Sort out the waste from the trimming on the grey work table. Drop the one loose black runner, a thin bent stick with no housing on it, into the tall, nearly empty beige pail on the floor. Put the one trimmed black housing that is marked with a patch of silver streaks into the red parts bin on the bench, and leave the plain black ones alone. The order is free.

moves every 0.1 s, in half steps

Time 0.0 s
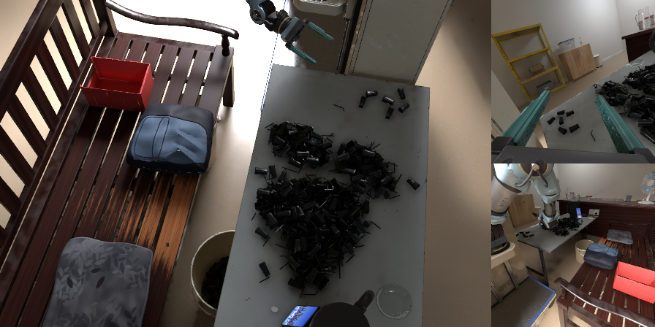C561 R570830536577507436440542432080e495762635

R500498500500500500460
R506500494501500502460
R514504485502500506460
R528510466505500509500
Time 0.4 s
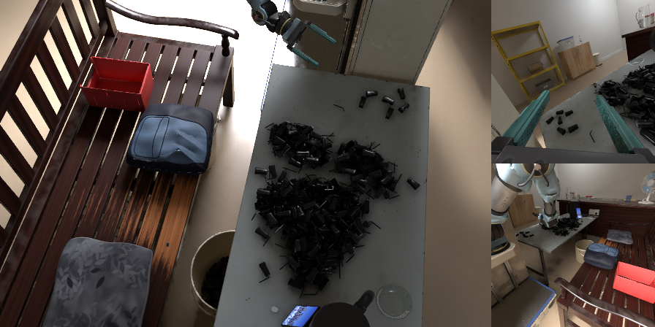C561 R572831534577510437439541432080e495761633

R544516446507500514500
R556518431509500520500
R562520425511502524465
R566522423511502524500
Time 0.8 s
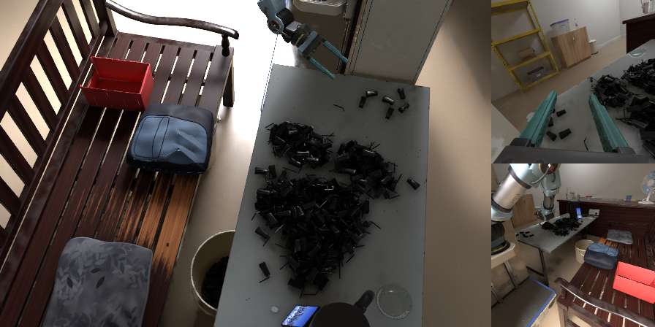C561 R584835519574526438433536435050e499759616

R563522422511502524500
R563522420513502523500
R563522422513502523500
R563520422511502524500
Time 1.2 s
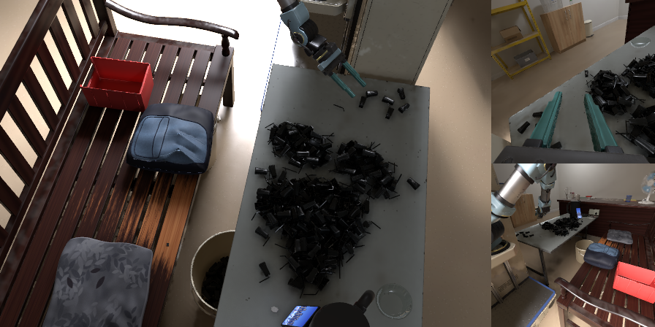C561 R598841501568543441427530438038e511754595

R563520422511502524500
R562520423511502524500
R562520423511500524500e573502425
R561520421511502524500
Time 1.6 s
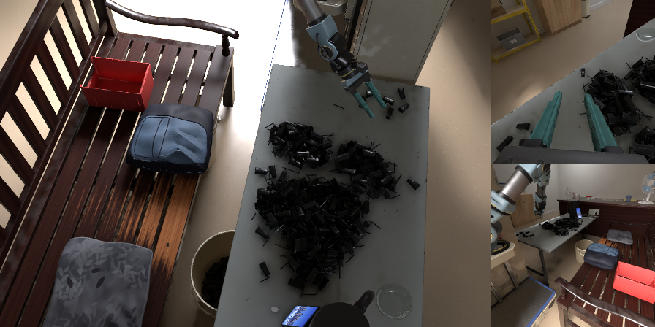C561 R611846484559559445423521440038e527753577

R557520422511502524500
R558522424513502523500e532560416
R555528423513502523500e549558417
R558534426510500522500e569554420
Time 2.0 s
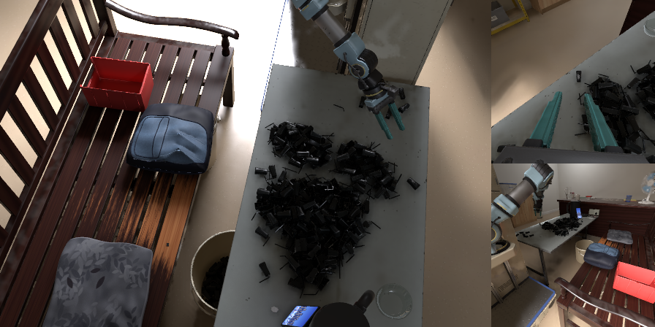C561 R624852468547573451420513442038e536765559

R555542429510502522500e577556426
R552550432511502524500
R549556434511502524500
R542562440507502521500
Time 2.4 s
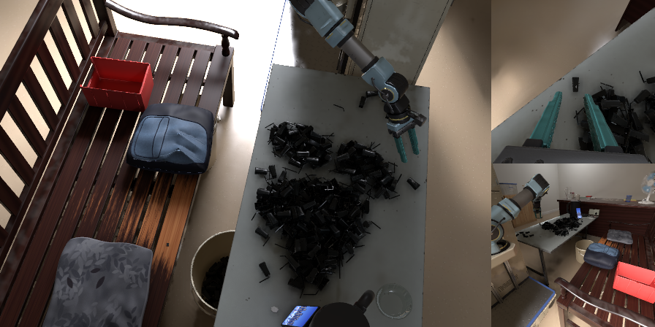C561 R635864453533584458418504443038e554779544

R539564448506500517500
R528556460504500511500
R517538475
R506518487
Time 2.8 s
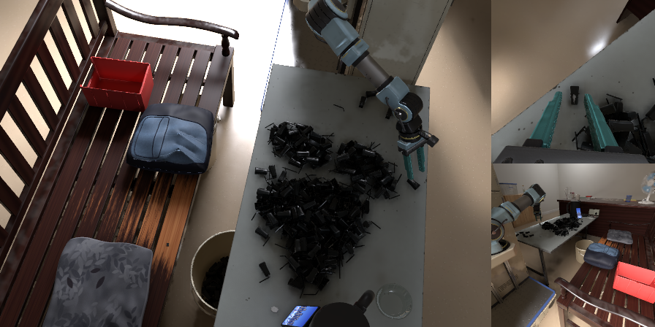C561 R641875446527588460418500443038e567791536

R503506497
hold
R500496500
hold
R497504499500498500500
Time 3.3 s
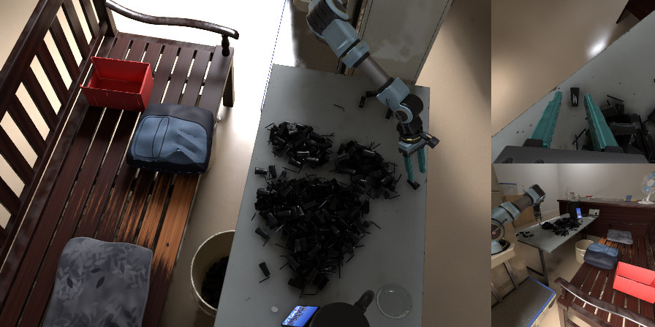C561 R641875445528587460418500443038e568792536

R497514497500496500500
R498524494500494500500
R502530493500494500500
R502530493500494500500
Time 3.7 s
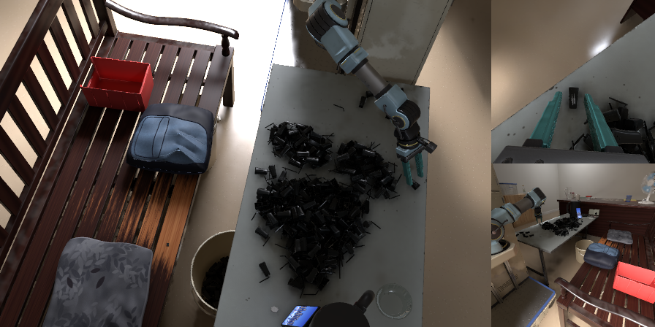C561 R641881444529588462420500440038e568796534

R502526495
R501516497
hold
hold
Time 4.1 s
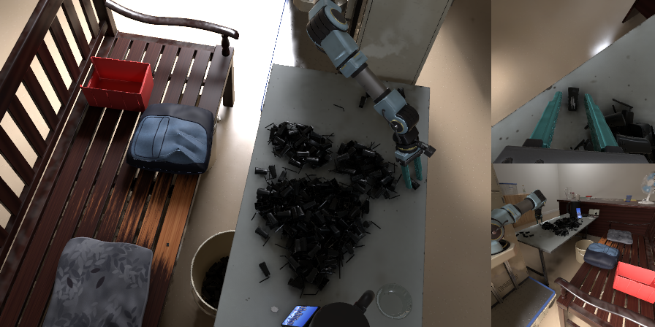C561 R641884443529588462421500439038e568800534

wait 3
R501496502
R501494502
hold
hold
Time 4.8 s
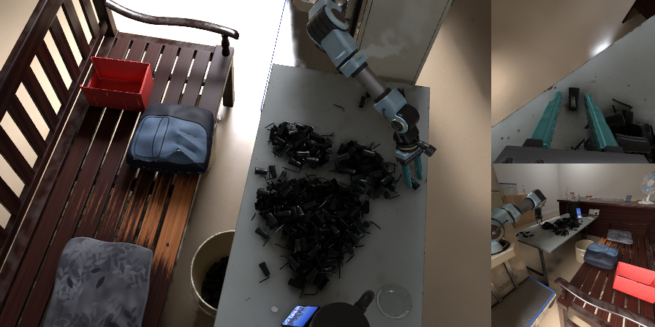C561 R641884443529588462421500439038e568799534

R500498500500500500477
hold
hold
hold
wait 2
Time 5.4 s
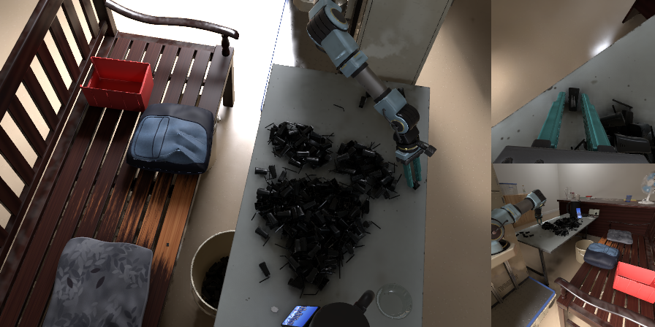C561 R641884443529588462421500439022e568799534

hold
hold
hold
hold
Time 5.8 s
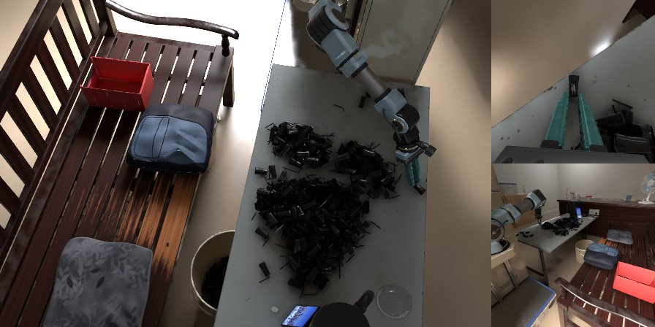C561 R641884443529588462421500439015e568799534

hold
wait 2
R501492502
R499484503
R498464501
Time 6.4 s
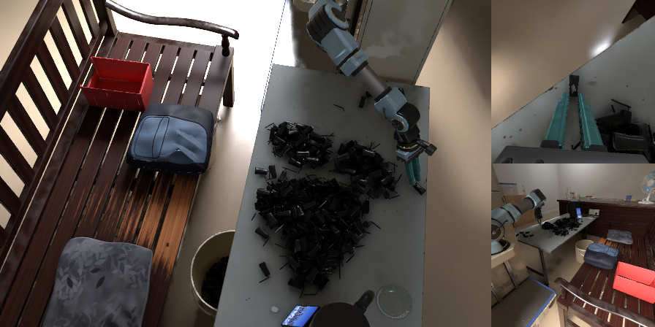C561 R641882444529588462421500439015e568798534

R496444501
R491432505
R484434510e479466512
R484446508
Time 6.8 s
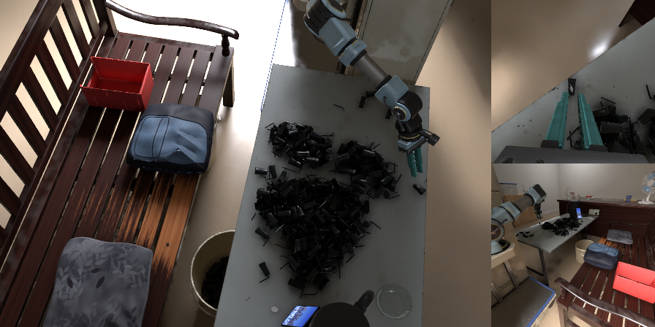C561 R639868444529588462421500439015e566792536

R487464507
R491480505
hold
hold
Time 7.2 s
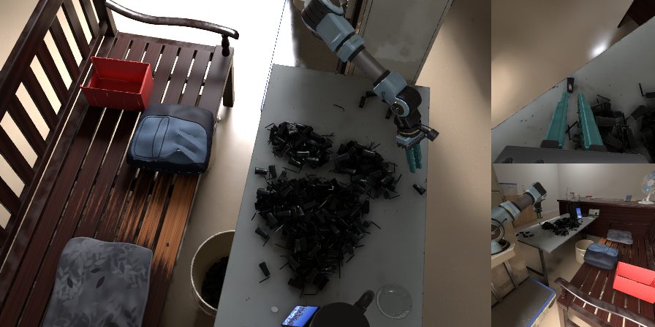C561 R638865445529588462421500439015e563789537

R502498499500500500521
R505504496
R512512492
R522528484500502500500
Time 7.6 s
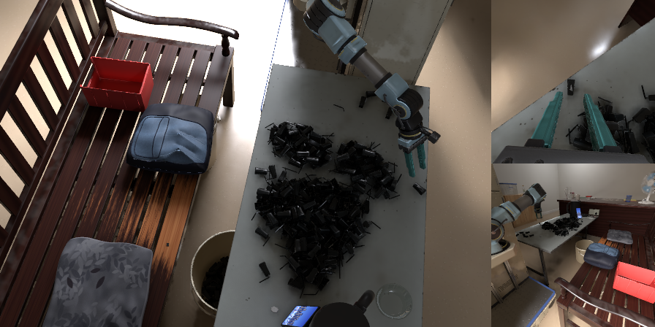C561 R640867444529588462421500439036e565790537

R528540477
R528548477
R522550479498502501500
R514540486
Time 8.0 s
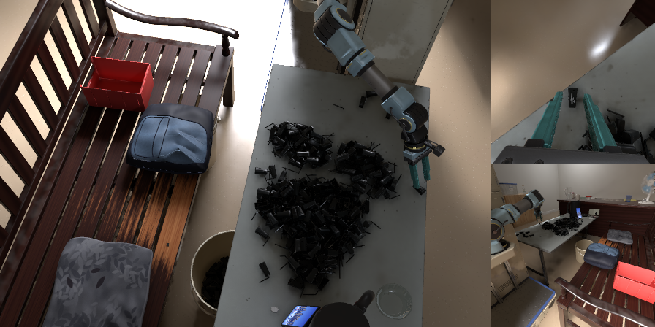C561 R645878439528588461420500440036e573799533

R506524494
R501510497499502498500
hold
R501498502500500500500
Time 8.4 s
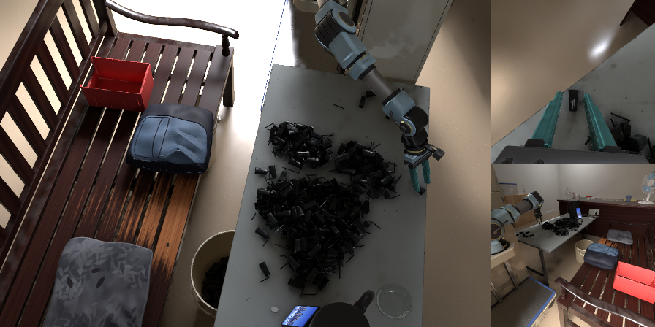C561 R646880438529588461419500441036e575802533

hold
hold
R498502501
R500508500
R500510500
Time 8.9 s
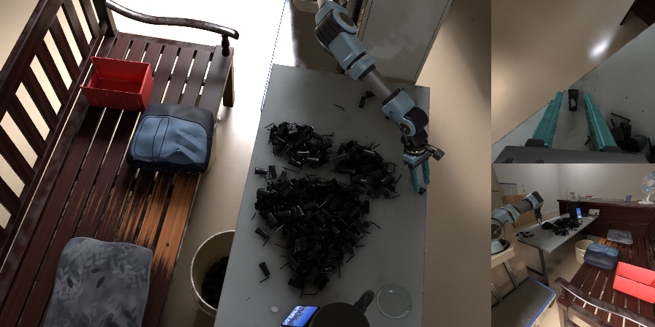C561 R646881438529588461419500441036e575803533

R500508500
R500508500e497514497
R500510500e496520495
R500510500e495516498
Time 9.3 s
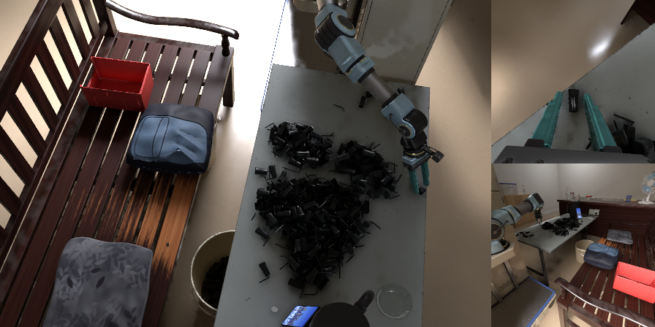C561 R646884438529588461420500441036e575805532

R498510501e495514498
R498508501
R498510501
R500510500
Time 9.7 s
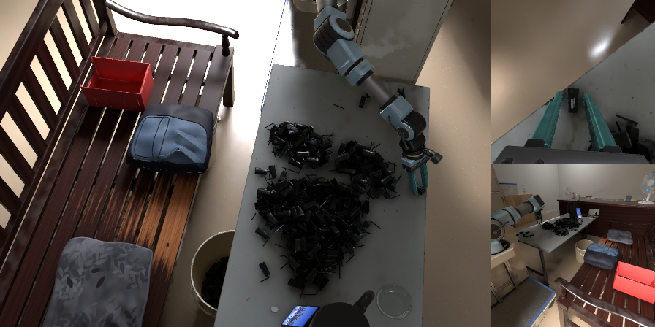C561 R646886438529587461419500441036e574807532

R500498500
hold
hold
hold
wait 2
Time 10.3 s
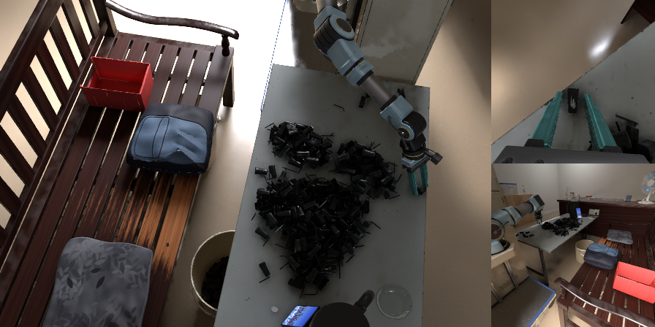C561 R646886438529588461419500441036e574807532

R501498502500500500478
hold
hold
hold
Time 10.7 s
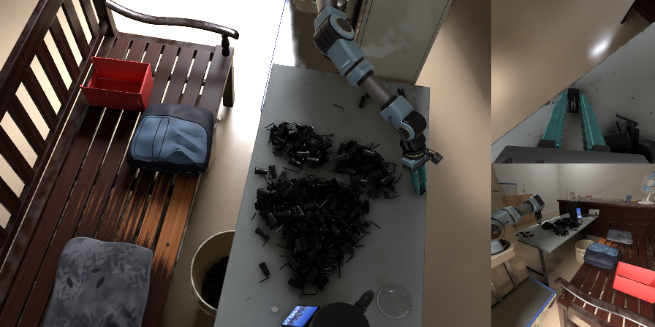C561 R646886438528588461419500441019e574807532

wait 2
R498496501500500500494
R498490501
R499480503
R495462504
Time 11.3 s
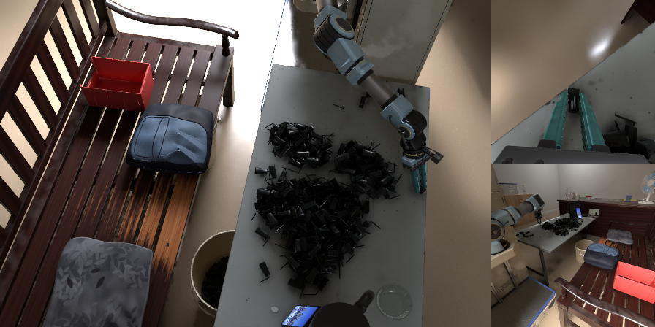C561 R646884438528588461419500441019e574806532

R489444506500502500500
R482438509500504500500
R481440511500504500500
R482456509
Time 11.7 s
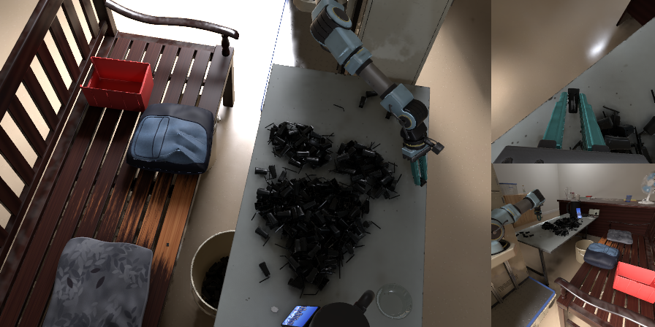C561 R642872440528588460418500443019e570798534

R486472507500502500500
R493486505
hold
hold
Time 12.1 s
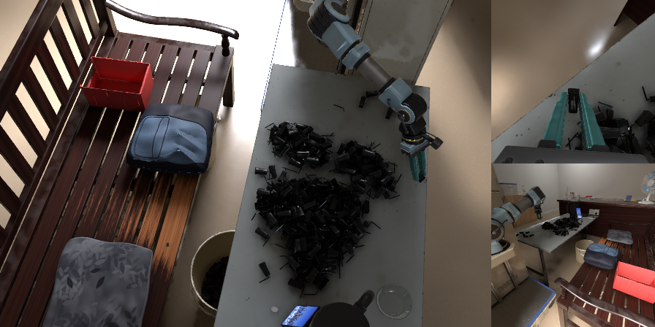C561 R641869440527588460418500443019e569795535

R489488506500504500500
R474476511500508500500
R450458520500514500500
R430450531502520499500e443438531
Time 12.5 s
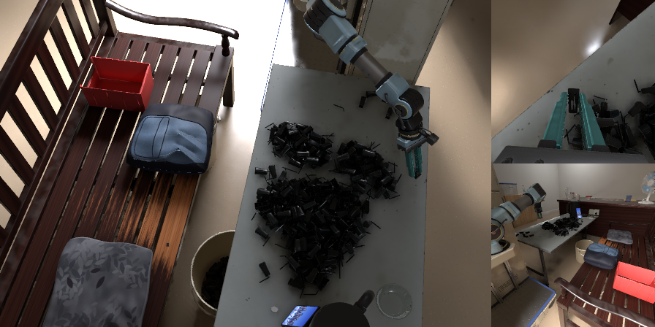C561 R635864443525588458414500448019e564788537

R416444539502522499500e434432541
R406450540500524500500
R400462540500524500500
R394474542502526499500
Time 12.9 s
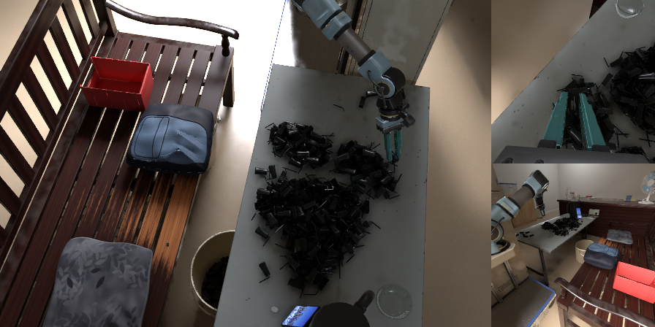C561 R615854451517587454407500464019e551773548

R394486542502526499500
R393494540502524499500
R391502539503524501500e454462550
R391504541501526502500e461464550
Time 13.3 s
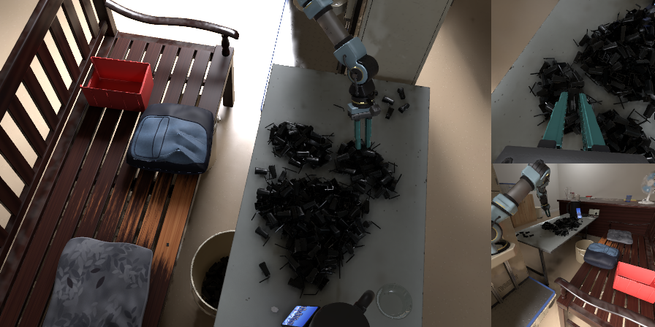C561 R592853460509588453402501483019e540762559

R391504541500526500500
R391504539500524500500
R391504539502524499500
R391504541502526499500
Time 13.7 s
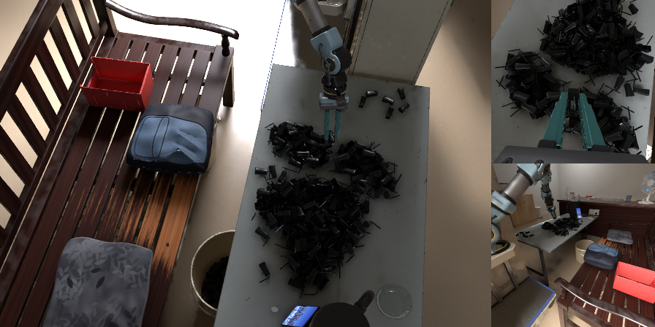C561 R568854469500588452400501501019e533755570

R391504541500526500500
R390502542501524502500
R390504542503524501500
R391504541502526499500e476488538
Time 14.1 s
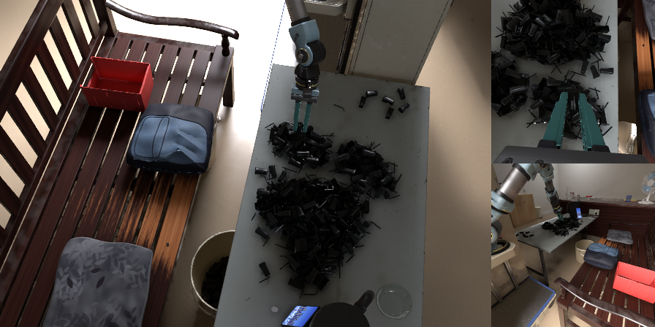C561 R545855478491588453402501520019e529750580

R391504541500526500500e476490538
R392504543500526500500
R393506545500526500500
R393504545501526502500
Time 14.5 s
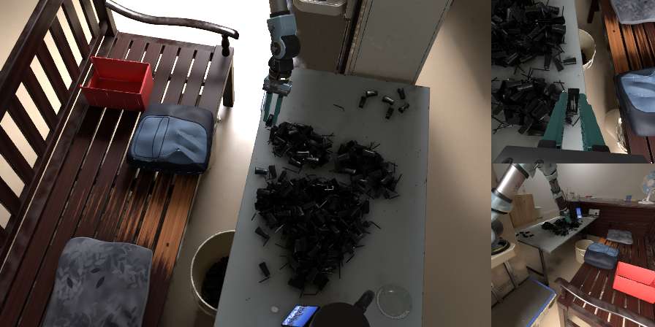C561 R522856487483588456408501539019e524748588

R393504545501524502500
R393506547502524499500
R392508549502526499500
R395508550500526500500
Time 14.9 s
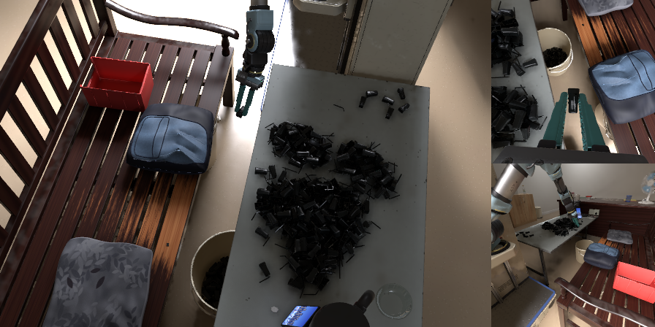C561 R499858497475589461417501555019e520747594

R395508552500526500500
R397508552500524500500e471510527
R396508554501524502500e469512526
R396508554501526502500e472512523
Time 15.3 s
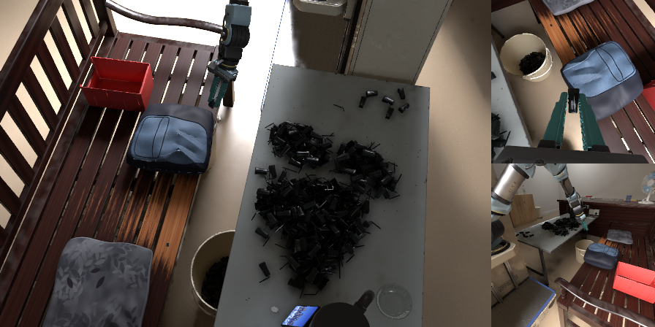C561 R476860509468589466428501570019e514749600

R399510555500526500500e473514520
R399512557500526500500
R399510557500526500500
R400510559500526500500
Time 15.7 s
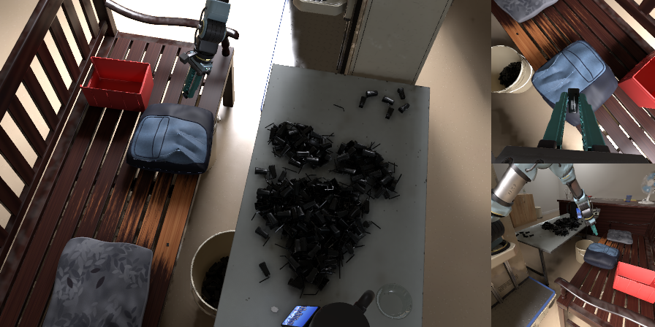C561 R454863521462589473443501582019e508753604

R400510559500524500500
R400510559501524502500
R400512559500526500500
R402510558500526500500
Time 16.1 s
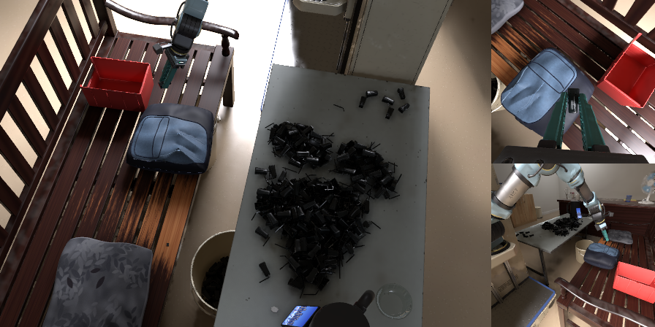C561 R433866534458589481460501591019e501759608

R401510561500526500500
R402512558501524502500
R401514561501524502500
R404514558500526500500
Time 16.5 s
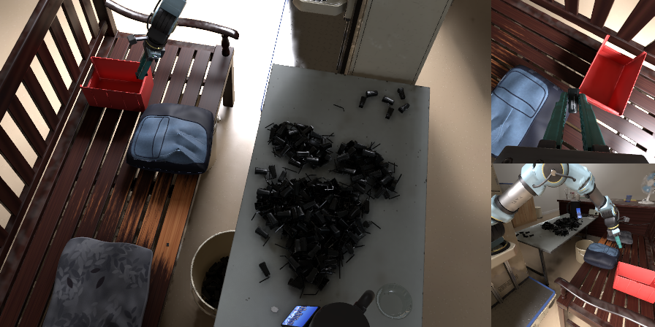C561 R411869547456589489477501597019e494767610

R404520558500524500500e459562510
R406530557501522502500
R409542554501516502500
R415552547501512502500
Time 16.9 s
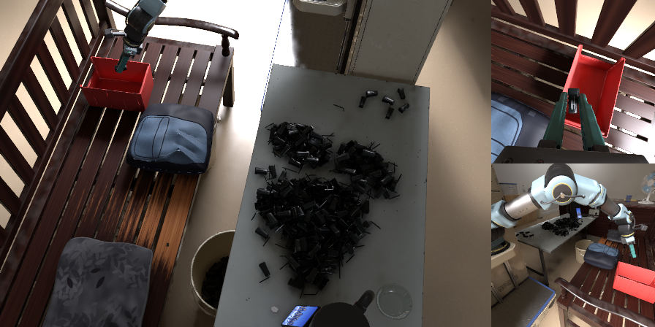C561 R391875559455589497493500600019e485782612

R424562542
R436564536
R456550524
R473532514
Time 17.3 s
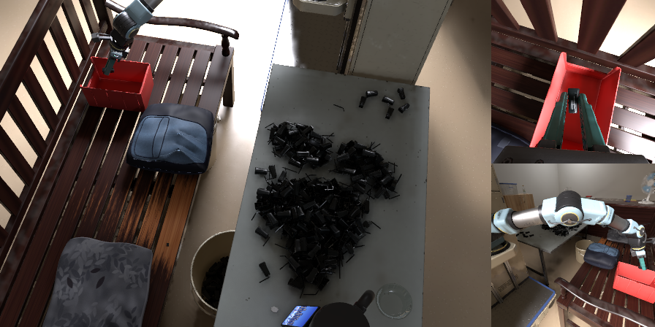C561 R378889566455589498496500600019e479800611

R489514504
hold
R500496500
hold
R501498502
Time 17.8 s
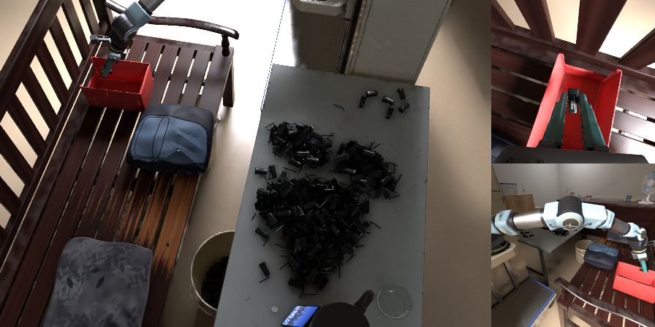C561 R376891567454589498495500600019e478803611

R501508504
R502524506
R502552506
R502574506
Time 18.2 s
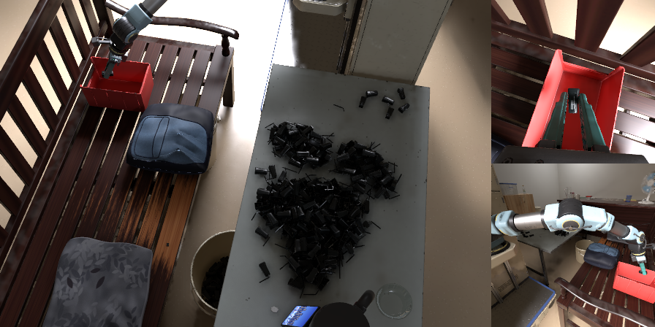C561 R376897568454589498495500600019e477806611

R501590504
R501592502
R502586499
R502570499500502500500
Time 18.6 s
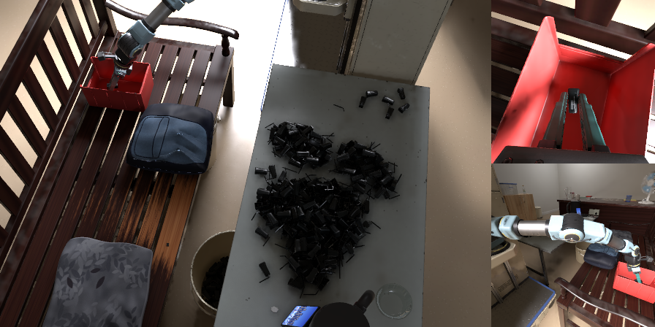C561 R376916568454589498495500600019e476820608

R500552500
R500536500
R500524500
R501518502
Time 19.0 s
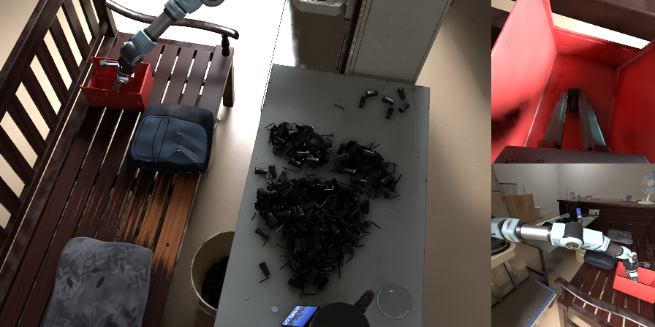C561 R376926568454589499496500600019e477829606

R500510500
R500500500
hold
hold
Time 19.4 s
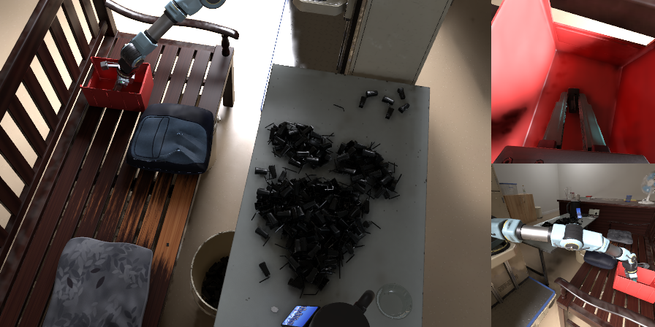C561 R376927568454589498496500600019e477830606

R501498502500500500517
hold
R500498500
hold
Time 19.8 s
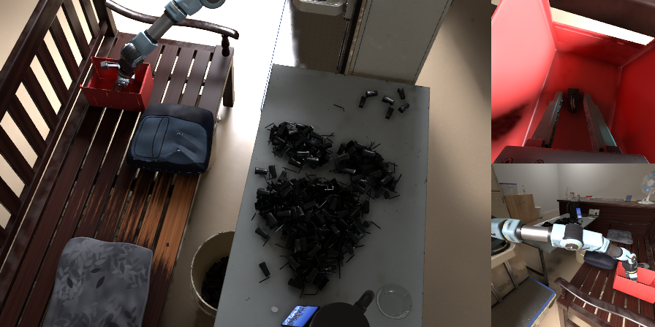C561 R376927568454589499496500600036e477830606

hold
hold
hold
R502484499
R504466499
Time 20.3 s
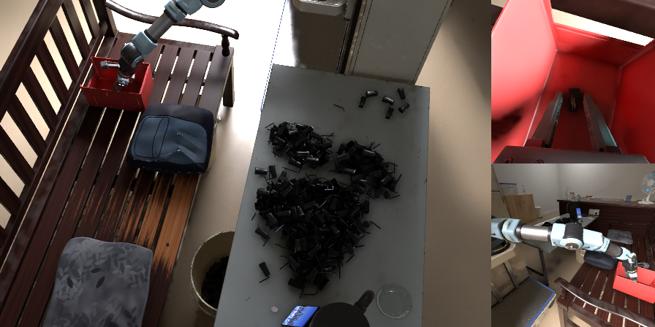C561 R377925568454589498496500600036e477829606

R506436500e493440522
R511414500e494420525
R511396500e502406523
R515392499499498498500e507406521
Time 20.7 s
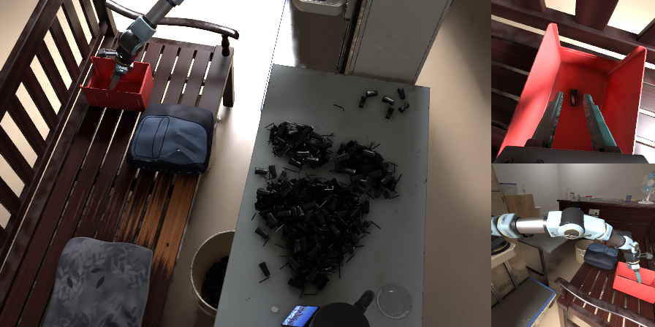C561 R378907568454589498496500600036e477813611

R515390499499496498500
R518392498500494500500
R531396493500488500500
R547402489501480497500
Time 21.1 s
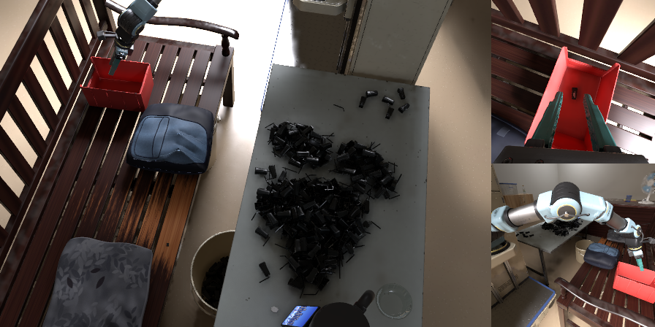C561 R384884567455589495489500599036e480793616

R565418485501474497500
R583434477502472499500
R595454475500472500500
R601470472500472500500
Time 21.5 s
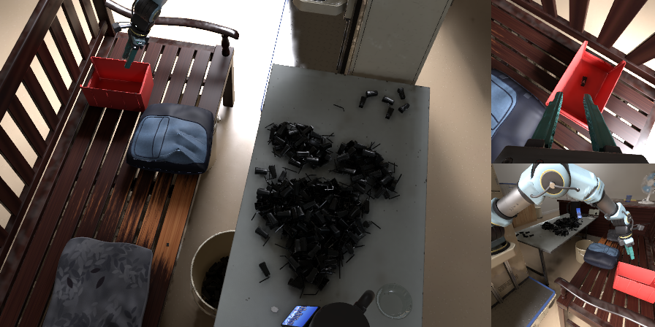C561 R402872562457589486469499595036e488773622

R603482474501472497500
R607488472501472497500e536448517
R607490472501472497500e535452515
R609490472502472499500e536456511
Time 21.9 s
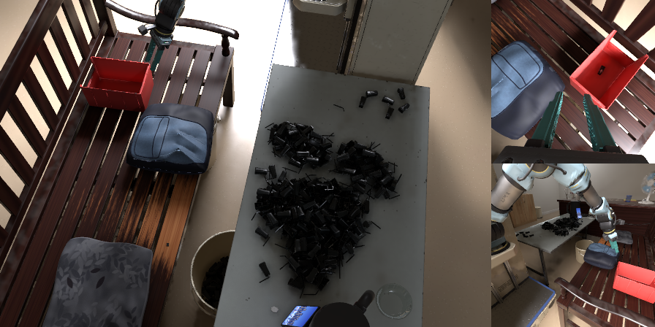C561 R424869556461590479450499587036e496761625

R607490472502472499500e536458506
R608490474501472497500
R608490474499472498500
R608492474499474498500
